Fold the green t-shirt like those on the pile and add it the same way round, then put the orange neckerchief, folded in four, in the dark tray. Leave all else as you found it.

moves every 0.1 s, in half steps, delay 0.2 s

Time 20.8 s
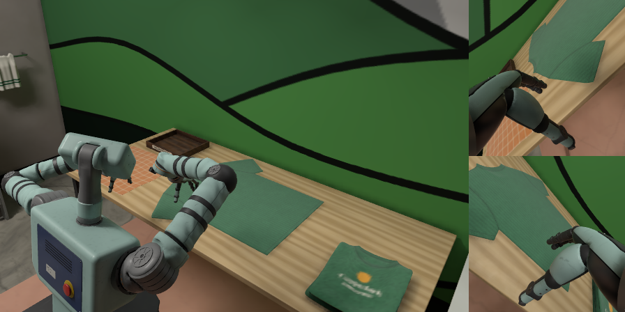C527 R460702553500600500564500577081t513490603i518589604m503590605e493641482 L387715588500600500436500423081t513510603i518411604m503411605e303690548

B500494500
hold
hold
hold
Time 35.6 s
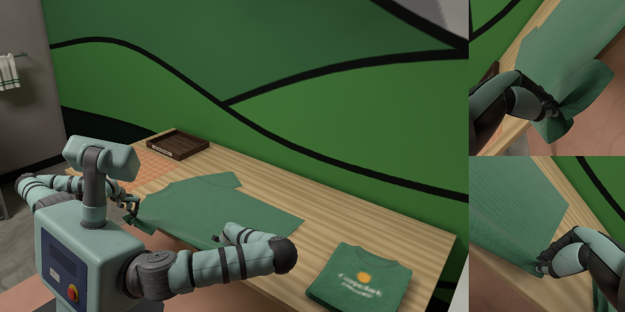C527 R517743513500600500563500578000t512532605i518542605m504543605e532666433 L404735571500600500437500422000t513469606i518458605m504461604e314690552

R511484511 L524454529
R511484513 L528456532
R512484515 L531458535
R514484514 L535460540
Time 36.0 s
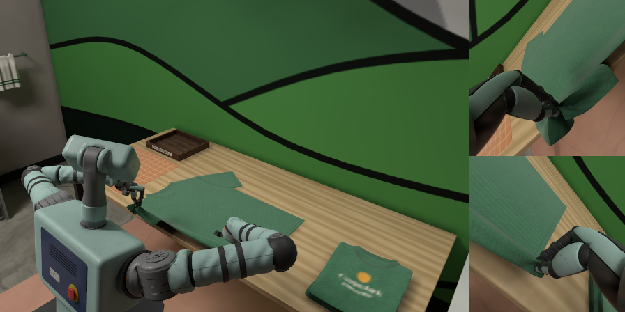C527 R519740515500600500563500578000t512532605i518542605m504543605e532665434 L408726576500600500437500422000t513469606i518458605m504461604e318687556

R512488515 L536466544
R515488516 L537470546
R515490518 L540474547e555524526
R515492518 L540480549
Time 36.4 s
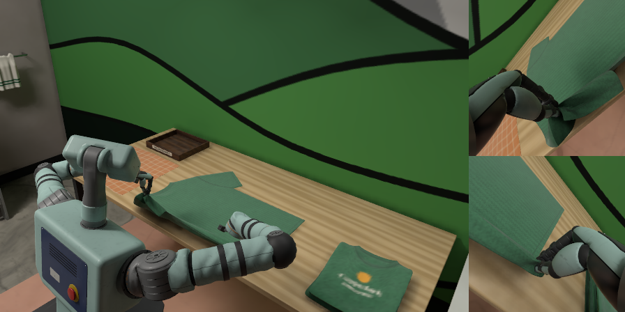C527 R523737520500600500563500578000t512532605i518542605m504543605e532664436 L417718587500600499437499422000t513469606i518458605m504461604e330688564

R515494518 L541488551
R515498516 L541492551
R515500516 L540496549
R515500516 L540502547
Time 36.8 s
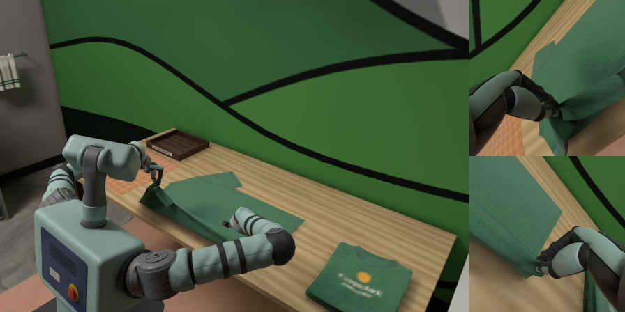C527 R526736524500600500563500578000t512532605i518542605m504543605e531664438 L425715597500600499437499423000t513469606i518458605m504461604e340692568

R512500515 L537506546
R511502513 L536510542
R511504513 L532512539
R511506511 L529516536
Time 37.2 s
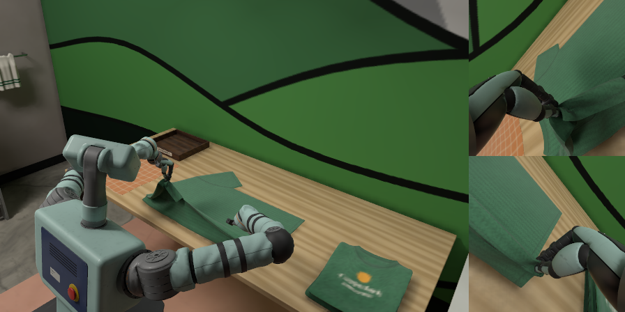C527 R530737528500600500563500578000t512532605i518542605m504543605e531666442 L435716609499600499437499423000t513469606i518458605m504461604e354695571

R510506509 L526518533
R507504508 L523518527
R505504509 L518518523
R505502507 L514514520
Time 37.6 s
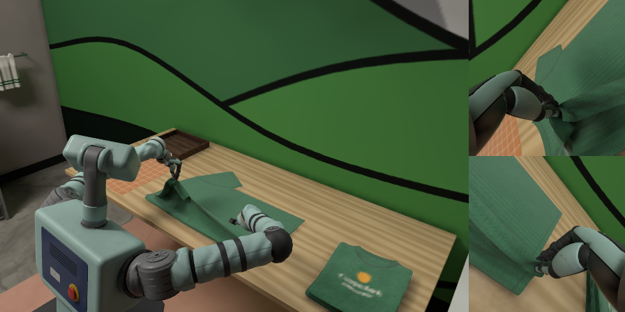C527 R532739531500600500563500577000t512532605i518542605m504543605e530668444 L442720618500600499437499423000t513469606i518458605m504461604e363697572

R503500501i496473483 L508508510
hold
hold
hold
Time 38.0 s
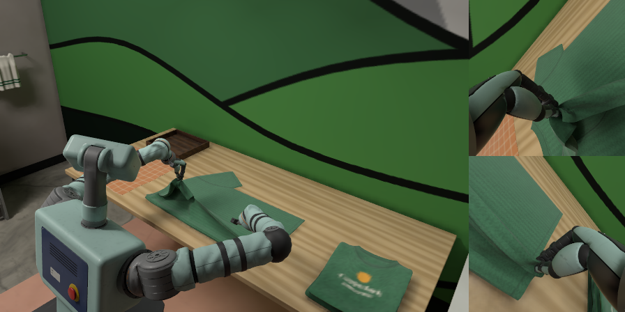C527 R533740532500600500563500578000t512532605i518542605m504543605e530668445 L445723621500600500437499423000t513469606i518458605m504461604e366698571

L499496498
hold
hold
hold
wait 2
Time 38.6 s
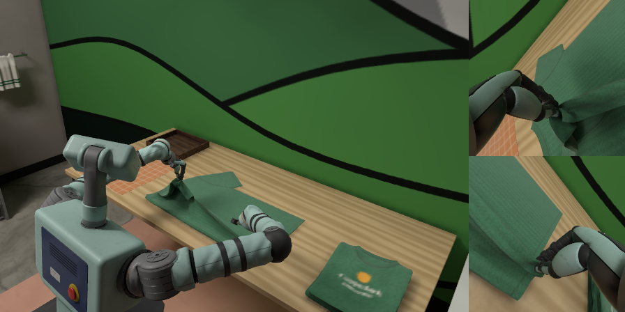C527 R533740532500600500563500578000t512532605i518542605m504543605e530668445 L445723621500600500437500422000t513469606i518458605m504461604e366698571

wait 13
R500500500 L503504503
R503502501 L508514510
R503506503 L511520513
R504508505 L512524515
R503508503 L514528514
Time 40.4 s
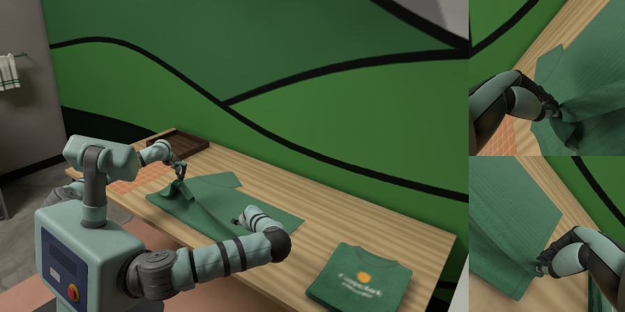C527 R534741533500600500563500577000t512532605i518542605m504543605e530669446 L446725623500600500437500423000t513469606i518458605m504461604e368699571

R503508501 L512530515
R503510501 L511532513
R501510502 L511534511
R501510502 L510534509
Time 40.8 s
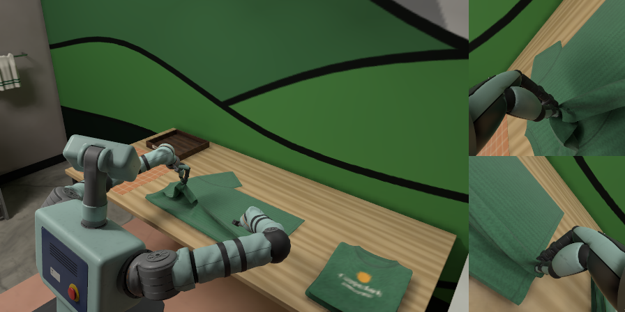C527 R535743534500600500563500578000t512532605i518542605m504543605e530671446 L449732627500600499437499423000t513469606i518458605m504461604e372701570

R503510501 L508534510
R500510500 L505534509
R500508500 L504532505
R499506498 L503526501
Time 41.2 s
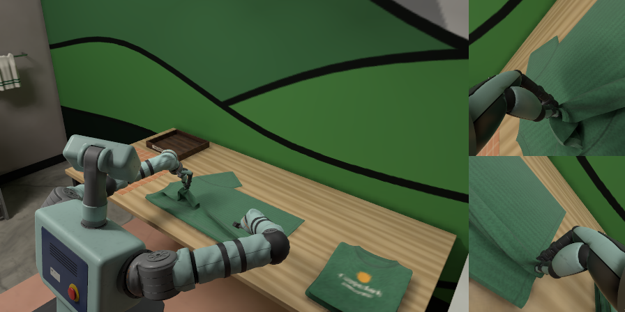C527 R535746535500600500563500577000t512532605i518542605m504543605e530673448 L452740630500600500437500423000t513469606i518458605m504461604e376704569

R499506498 L502520499
L500510500
hold
L499496496
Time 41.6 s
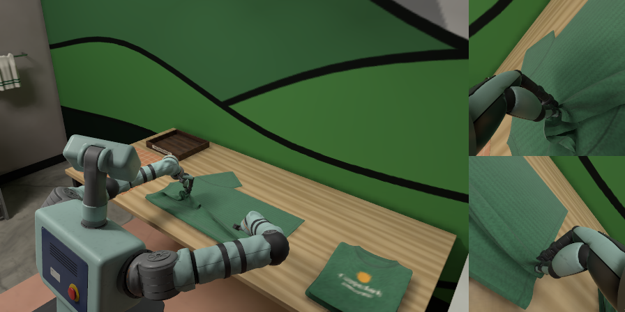C527 R535749535500600500563500578000t512532605i518542605m504543605e529674448 L453748631500600500437500423000t513469606i518458605m504461604e379706568

hold
hold
R499496496t506540476i496473484 L496496495t506459475i496527484m501510494
R496496495t504527487i498486493m500498497 L493496492t503472487i498514493m500499499
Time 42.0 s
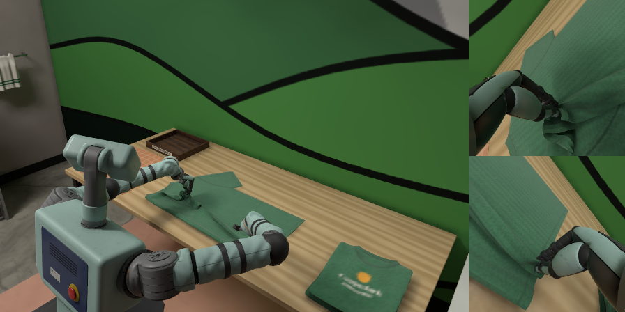C527 R535749535500600500563500578000t512532605i518542605m504543605e529674448 L453748631500600500437500423000t513469606i518458605m504461604e379706568

R495498493t501496499i500511501m499518501 L492496490t500503498i500489501m500479502
R495498493t500474500i500529501m500528501 L492498490t500526499i500468501m500469502
R496496495t500468499i499531499m500525500 L494496490t501533499i500468499m500467501
R498496494t500473499i499525498m500518499 L495496491t500527500i500476498m500480500
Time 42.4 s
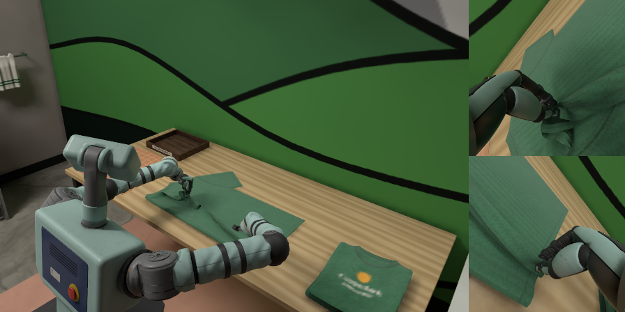C527 R535749534500600500563500577006t513532604i518548606m503552605e530674448 L452748630500600500437500422004t512467604i518453606m503450605e377707568

R499496496t500488499i500510498 Lt500511499i500491498
R499494498t500497500 L499494496m500498500
R500492500 L499492498
R501492502t500501500 L500490500
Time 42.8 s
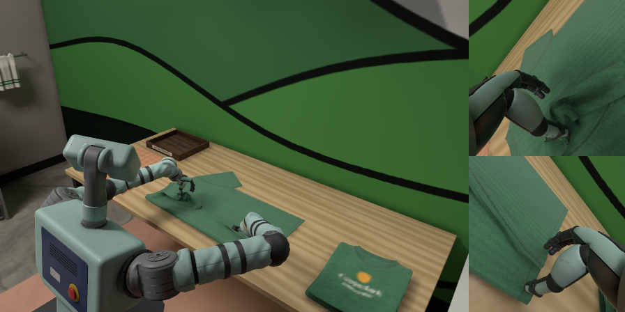C527 R535749534500600500563500578061t513502604i518576605m503575605e530674447 L451748629500600500437500423061t513497605i518424605m503424606e375707568

R501492502
R501492502 L499492498
R500492500 L499490498
R500490500 L499490498
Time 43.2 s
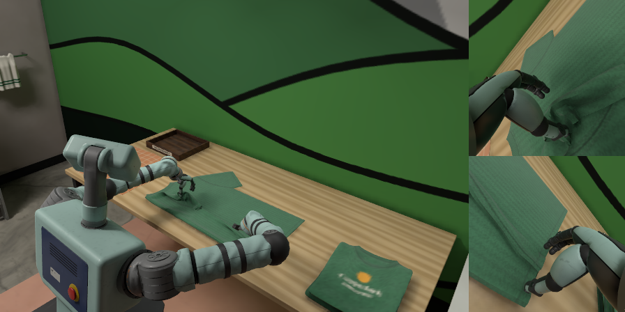C527 R535747535500600500563500578060t513503605i518576605m503576605e530673448 L451746629500600500437500423061t513497604i518424605m503424606e376707568

R502490499 L499490498
R503492501 L500490500
hold
R500494500 L501494497
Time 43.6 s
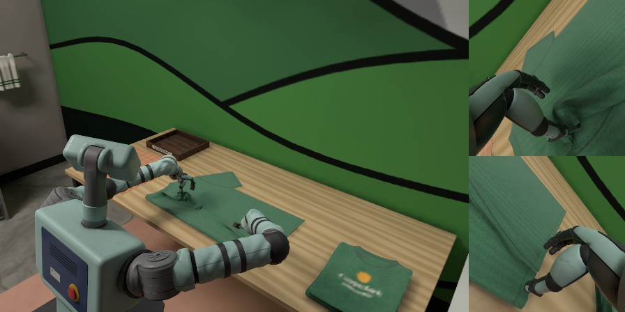C527 R536746535500600500563500578060t513503605i518576605m503576605e530673448 L451745629500600500437500422061t513497604i518424605m503424606e376706568

hold
hold
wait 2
R499498503501500497500t500497500i500502500m500503500 L494494496503500497500t500502500i500498500m500498499
R497498510505500496500t500492500i500508500m500508500 L491494493505500496500t500508500i500493500m500492499
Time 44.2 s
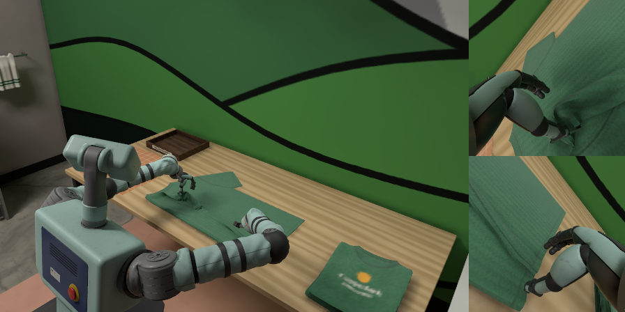C527 R536746535500600500563500578060t513503605i518576605m503576605e529672448 L452745629500600500437500423061t513497604i518424605m503424606e376706568

R497496514507500495500t500487499i500512500m500513500 L490496491507500495500t500513499i500491500m500487500
R498496516509500495500m500511500 L490496491509500495500i500492500m500489500
R497498514508500493500i500505499 L490496491508500493500i500494499
R497498514508500493500 L490496491508500493500
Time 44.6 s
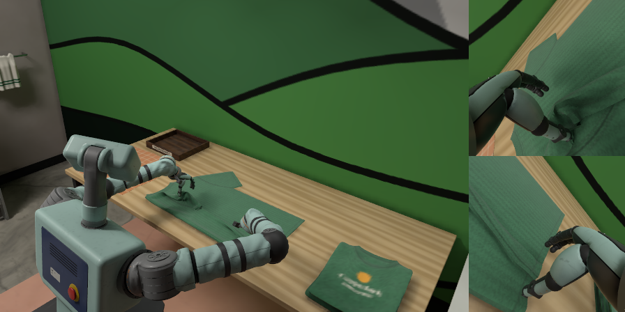C527 R536746538502600503563496577076t513495605i518584605m503583605e529673449 L450745628503600503437504423075t513505604i518417605m503417605e372707568

R498498511510500492500 L490496491510500492500
R499498509510500492500 L492496490510502492500
R498500505510500494500 L494498490510502492500i500497499
R498502501509500495500 L495500491508500493500
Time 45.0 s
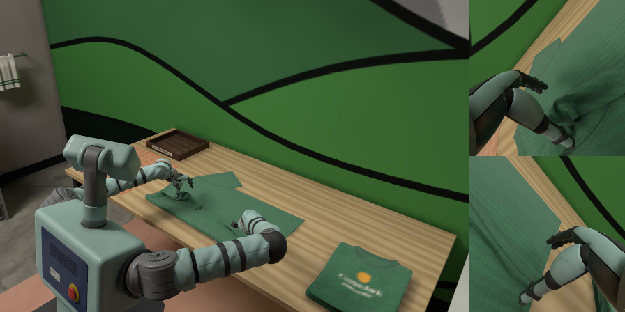C527 R536746541508599509563488577081t513490603i518589604m503590605e529675451 L449744627508599510437513423081t513510603i518414605m503411605e366710567

R500504500507500495500 L495508493505500496500
R497508499505500496500 L496518495
R499514498 L498522494
R499518498 L499522496
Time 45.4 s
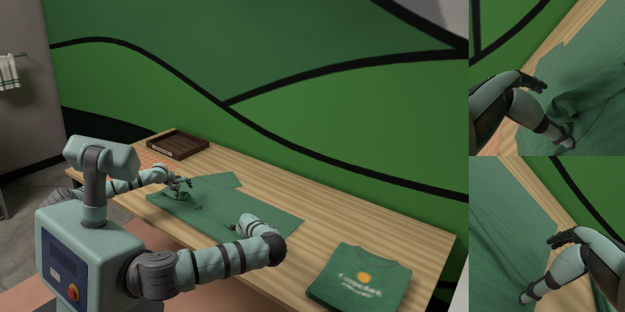C527 R536747543513598516562480576081t513490603i518589604m503590605e529678451 L448746626513598516438521425081t513510603i518412605m503411605e362713565

R499510498 L499512496
hold
hold
hold
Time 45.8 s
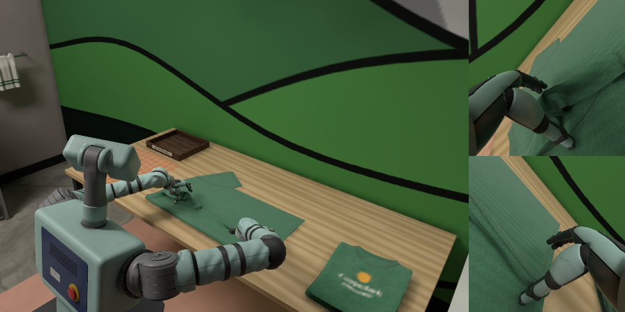C527 R536750543513598516562479576081t513490603i518589604m503590605e528680451 L447750626513598516438521425081t513510603i518412605m503411605e362715565

hold
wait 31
B502500500
B511500500
L500498500 B524500500
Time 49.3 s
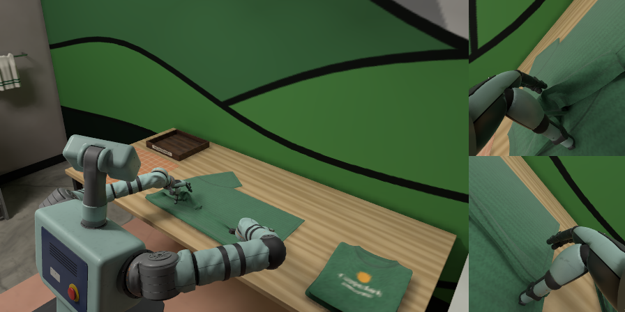C527 R536750543513598516562479576081t513490603i518589604m503590605e528680451 L447750626513598516438521425081t513510603i518412605m503411605e362715565

B536500500
B543500500
B544500500
B539500500
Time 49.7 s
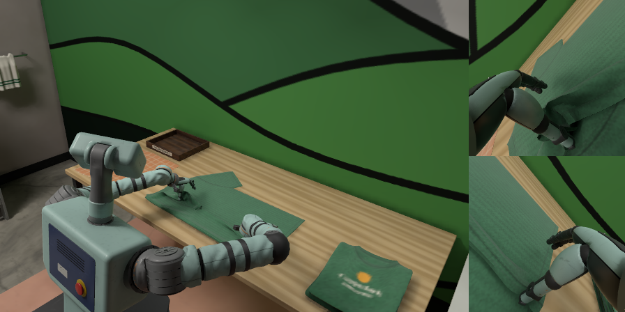C527 R543750552513598516562479576081t513490603i518589604m503590605e538681463 L455750635513598516438521425081t513511603i518412605m503411605e372715576

B529500500
B515500500
hold
hold
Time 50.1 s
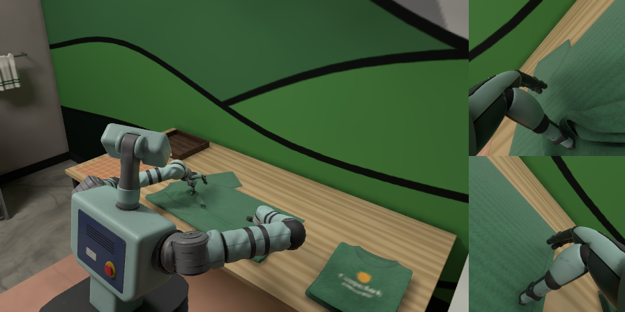C527 R554751565513598516562480576081t513490603i518589604m503590605e546680472 L465751648513598516438520425081t513511603i518412605m503411605e379715586

hold
hold
hold
hold
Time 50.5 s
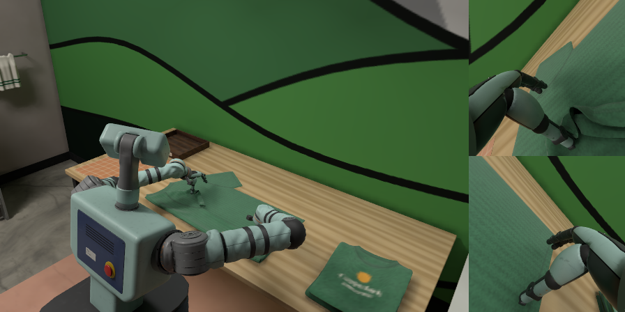C527 R553750563513598517562479576081t513490603i518589604m503590605e546680472 L464749646513598516438521425081t513511603i518412605m503411605e379715586

hold
hold
hold
hold
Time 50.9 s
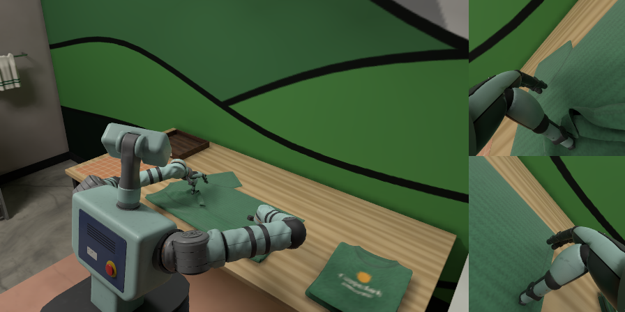C527 R553750564513598516562479576081t513490603i518589604m503590605e546680472 L465750647513598516438521425081t513511603i518412605m503411605e379715586

hold
hold
hold
hold
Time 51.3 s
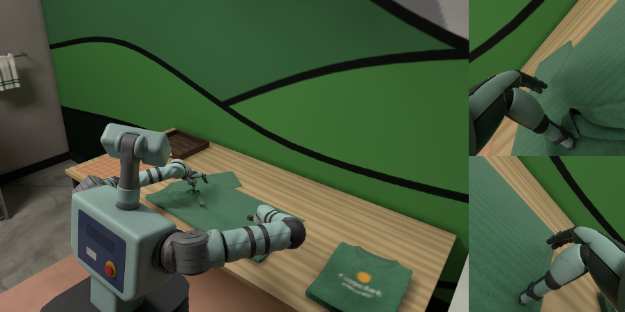C527 R553750564513598516562479576081t513490603i518589604m503590605e546680472 L465750647513598516438521425081t513511603i518412605m503411605e379715586

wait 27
B501500500
B509500500
B522500500
B535500500
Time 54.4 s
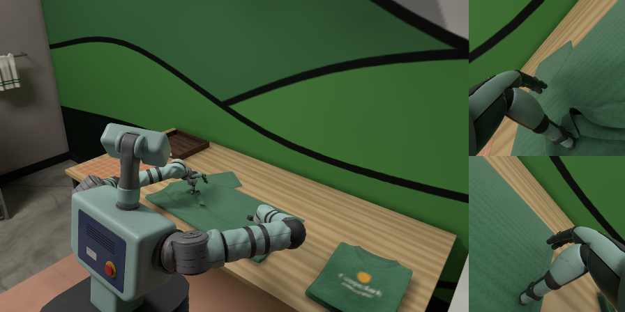C527 R553750564513598516562479576081t513490603i518589604m503590605e546680472 L465750647513598516438521425081t513511603i518412605m503411605e379715586

B543500500
B547500500
B545500500
B538500500
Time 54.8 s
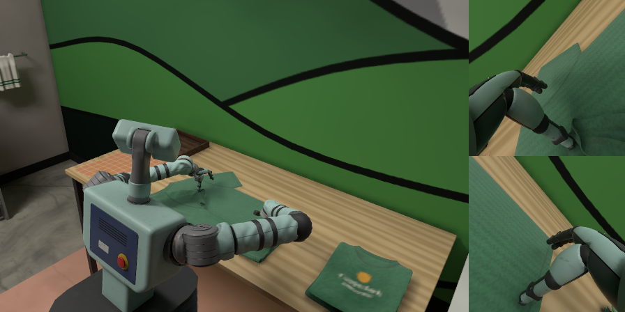C527 R564751577513598516562479576081t513490603i518589604m503590605e558681488 L476751660513598516438520424081t513511603i518412605m503411605e392715601

B526500500
B513500500
hold
hold
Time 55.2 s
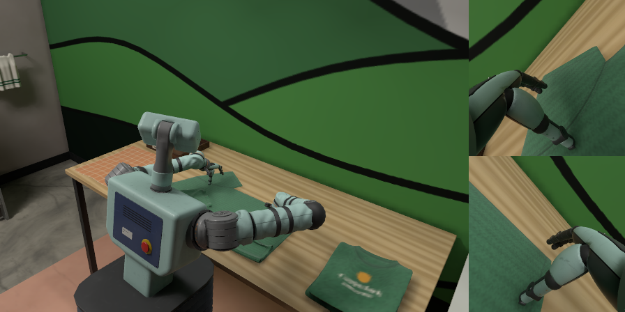C527 R573751588513598516562480576081t513490603i518589604m503590605e566680496 L485751671513598516438520425081t513511603i518412605m503411605e398715609

hold
hold
hold
hold
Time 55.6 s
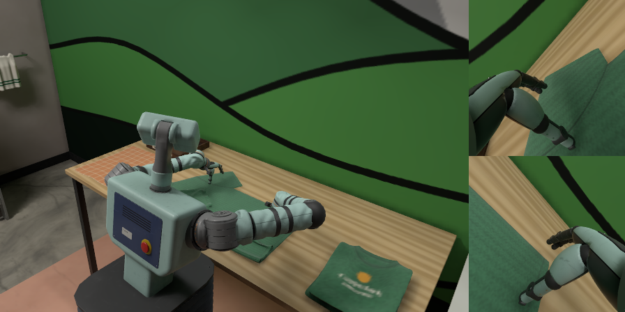C527 R573750588513598516562479576081t513490603i518589604m503590605e566680497 L485750671513598516438521425081t513511603i518412605m503411605e400715610

hold
hold
hold
hold
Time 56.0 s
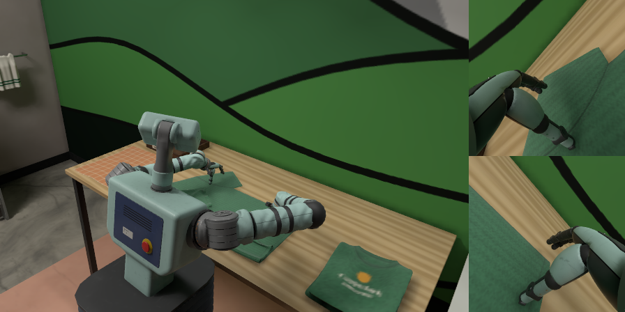C527 R573750588513598516562479576081t513490603i518589604m503590605e566680496 L485750671513598516438521425081t513511603i518412605m503411605e399715610

hold
hold
hold
hold
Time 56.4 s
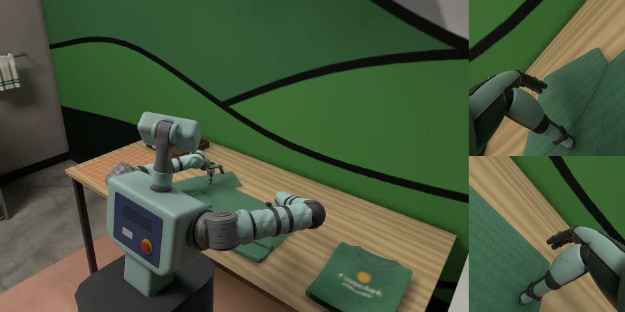C527 R573750588513598516562479576081t513490603i518589604m503590605e566680497 L485750671513598516438521425081t513511603i518412605m503411605e399715610

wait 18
R499496498 L499494498
R499494498
Re505506502 L499494496e503510507
R499494496e511512500 L499494496e500518511
Re513514499 Le499524515
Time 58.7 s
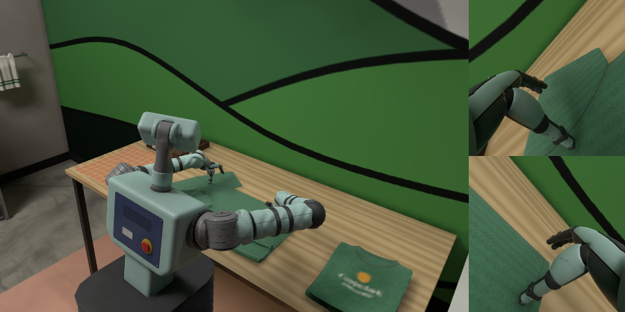C527 R573750588513598516562479576081t513490603i518589604m503590605e567680496 L485750671513598516438521425081t513511603i518412605m503411605e399715611

R500492500e513512501 Le498522518
Re513516501 L499494498e499528520
Re514518499 Le499528520
Re514520499 Le502528521
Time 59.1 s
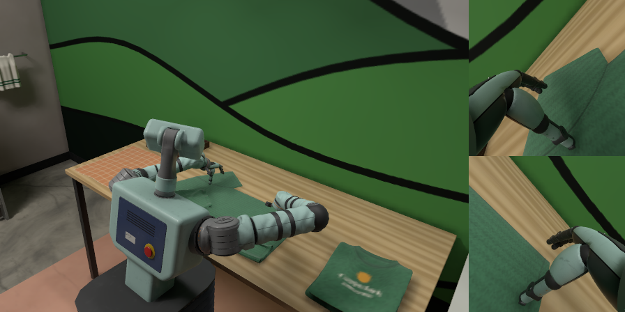C527 R574750588513598516562479576081t513490603i518589604m503590605e570683496 L485750671513598516438521425081t513511603i518412605m503411605e398721614

Re513520501 Le502528521
R499496498e513522501 Le503528520
R499498498e511522502 L499496498e505526518
Re510518503 Le504522516
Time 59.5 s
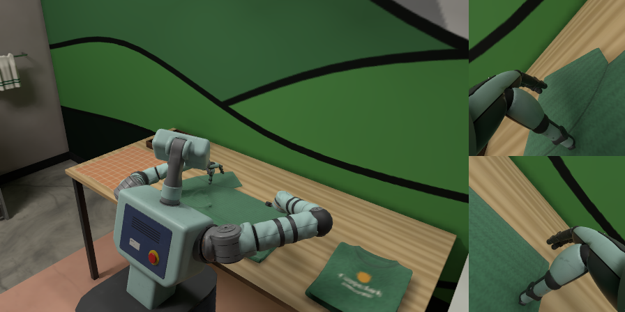C527 R573750588513598516562479576081t513490603i518589604m503590605e572686495 L485750671513598516438521425081t513511603i518412605m503411605e397726618

Re508516503 L499496498e505518513
R499498498 L499498498e505514509
R499500498 Le506508504
R499500496
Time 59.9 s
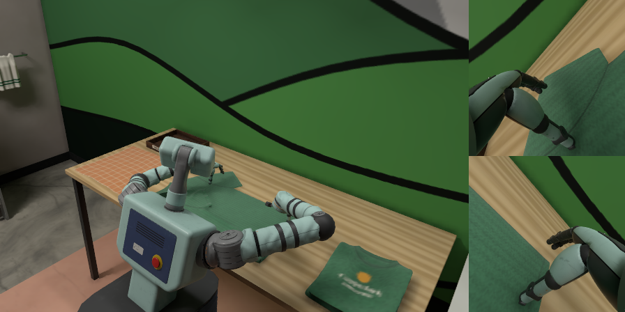C527 R574750588513598516562479576081t513490603i518589604m503590605e575691494 L485750671513598516438521425081t513511603i518412605m503411605e397731621

hold
hold
hold
hold
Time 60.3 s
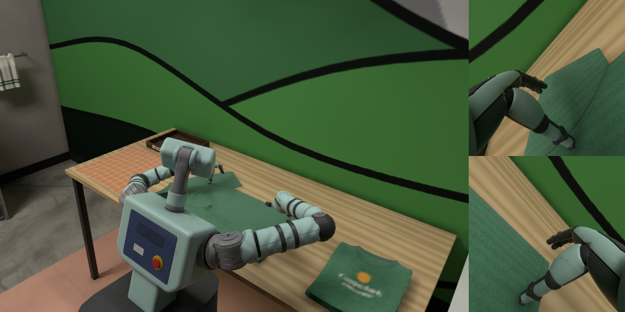C527 R573750588513598516562479576081t513490603i518589604m503590605e575691494 L485750671513598516438521425081t513511603i518412605m503411605e397731622

hold
hold
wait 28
R500496500t500508501i500492501m500496500 L504496500t500497501i500504501m500504500
R502496499498500501500t500513501i500487501m500490500 L510494505498500501500t500491501i500510501m500510500
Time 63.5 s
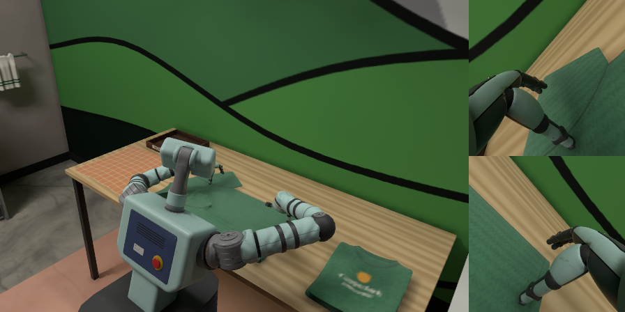C527 R574750588513598516562479576081t513490603i518589604m503590605e575691494 L485750671513598516438521425081t513511603i518412605m503411605e397732622

R504496500497500503500t500515501i500486501m500488500 L512494508497500503500t500489501i500511500m500513500
R504496500497500503500t500512500i500488500m500488500 L513494510t500488500i500508499m500512500
R504496500497500503500t500511500i500488500m500488500 L515494511498500501500t500489500i500508499m500512500
R504496500t500512500i500489500m500488500 L517494511496500501500t500488500i500511500m500512500
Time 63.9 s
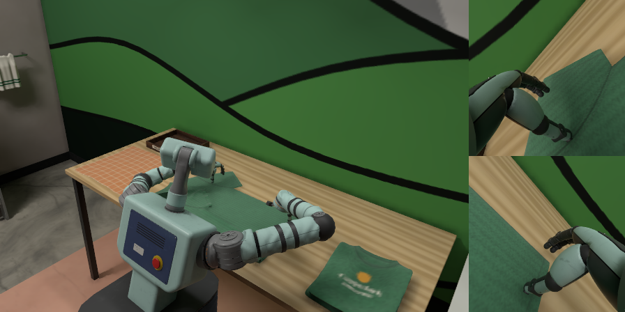C527 R574750589512598515562481576061t513503605i518575605m503579605e575691495 L487750673512598514437519424066t513501605i518424606m503422605e400731622

R505494502496500501500t500512500i500488500m500488500 L518494512497500503500t500487500i500512500m500512500
R507496502495500504500t500509500i500495500m500488500 L518494512497500503500t500489500i500512500m500512500
R507496502497500503500t500503500i500495500m500495500 L517494515497500503500t500490500i500505500m500505500
R507496502497500503500t500503500m500495500 L518494514497500503500t500497500i500505500m500504500
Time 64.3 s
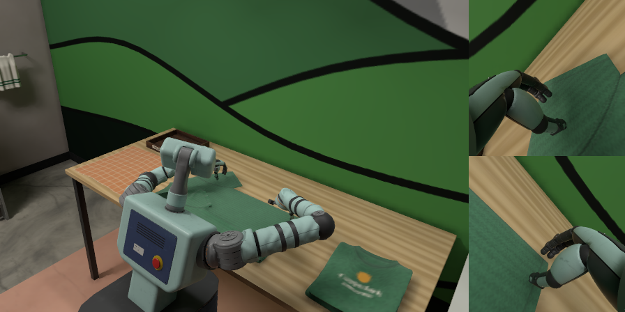C527 R576750589509599511563486577030t513518605i518560605m503562605e575690495 L492749677509599511437515424035t513485605i518437605m503438605e407729624

R507496502495500504500t500506499i499493499m500498500 L518494512497498503500t500497500
R507496502t500502500i500499500m500498500 L518496512497500503500t500494498i500506499m500503499
R507496502496500501500i500501500 L518496514496500501500t500498500i500501500m500501500
R507496502495500504500 L518494512496500501500
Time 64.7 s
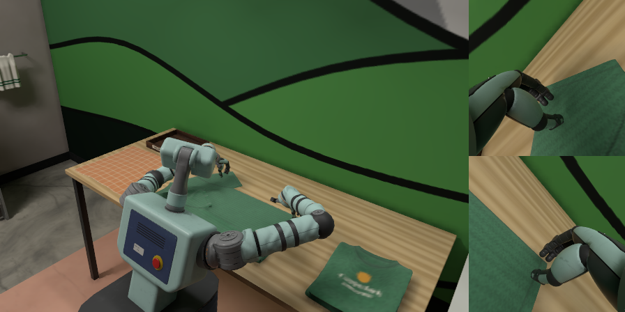C527 R577750590507599509563489577021t513523604i518555605m503558605e574690496 L496749680506599508437510423024t513479604i518443605m503442605e415727624

R507496502495500504500t500499500 L518494512497500503500
R507496502495500504500 L518496512497500503500
R507498502495500504500 L518496512497498503500
R508498503497500503500 L517496511497498503500
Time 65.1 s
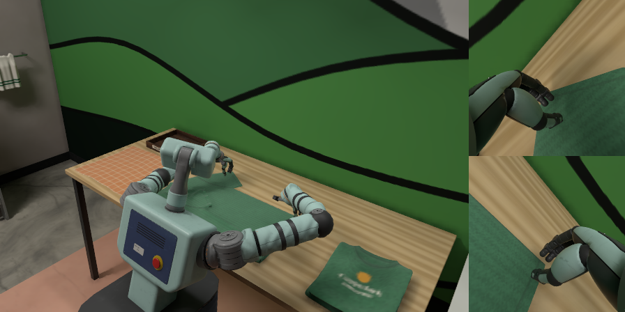C527 R579750591504600505563494577024t513521605i518557605m503558605e574690497 L500749683505600505436507423024t513479605i518443605m503442605e421725624

R509498501496500501500 L515496511497500503500
R509500501 L514496509
R507506502 L514500509
R507510502 L514508509
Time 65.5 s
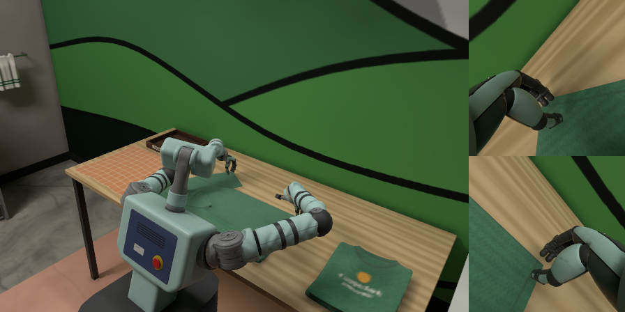C527 R581750591502600502563497578024t513521605i518557605m503558605e574690499 L504749686502600502437503423024t513479605i518443605m503442605e429722624

R504510500 L512510508500500500500
R502510499 L508512503
R499508498 L502512499
R497506497 L499512498
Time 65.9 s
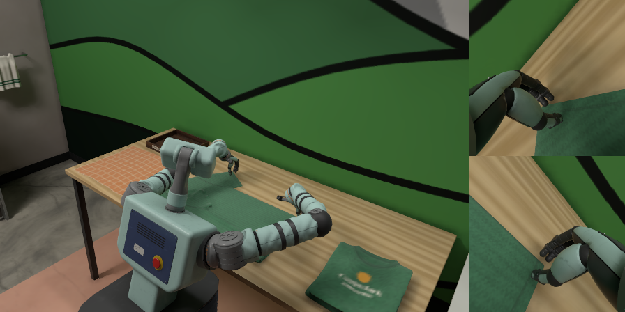C527 R583753592502600502563497578024t513521605i518557605m503558605e574692500 L507752689502600501436502423024t513479605i518443605m503442605e436720622

R497506497 L497510497
R499506498 L499508496
L499504496
hold
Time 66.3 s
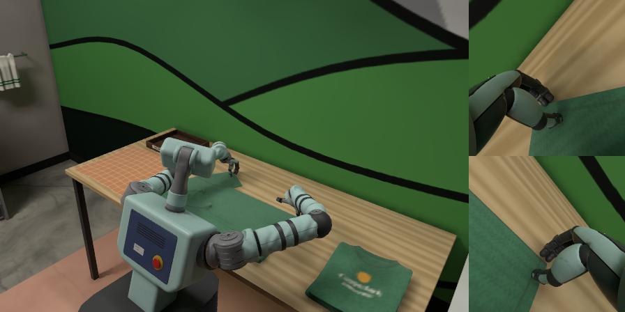C527 R582755592502600502563497578023t512522604i518557605m503558605e574692500 L507755689502600502437503423023t513479605i518443605m503442605e436721622

Lt500501500
Rt500498500
Rt500502500i500497500m500497500 Lt500498500i500503500m500503500
Rt500504500i500495500m500495500 Lt500496500i500505500m500505500
Ri500495500m500495500 Li500505500
Rt500504500i500495500m500495500 Lt500496500i500506500m500505500
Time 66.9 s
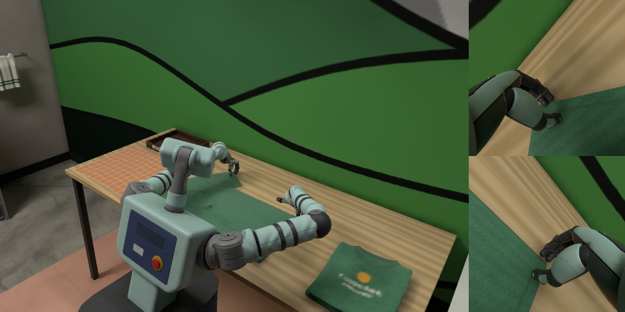C527 R582755592502600502563497577022t512522604i518556605m503556605e574693501 L507755689502600502436503423021t512478604i518444605m503444605e436721622

Rt500504500i500495500m500495500 Lt500495500i500506500m500505500
Rt500504500i500494500m500495500 Li500506500m500505500
Rt500505500i500494500m500495500 Lt501495500i500506500m500505500
Rt500505500i500494500m500494500 Lt501494500i500506500m500505500
